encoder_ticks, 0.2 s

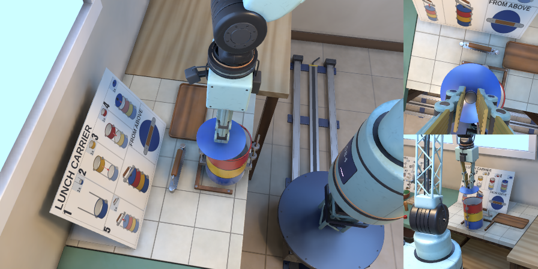R joints -13 14 128 2 37 9, 550 122 1121, 1 2 -100, 4 -100 -2, 22. Torso joints 156. Camera 542 559 1836, 7 -50 -86, -99 -15 1
1905,2211,3501,2068,2470,2146,22,156

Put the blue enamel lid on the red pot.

1924,2199,3521,2050,2473,2141,12,156
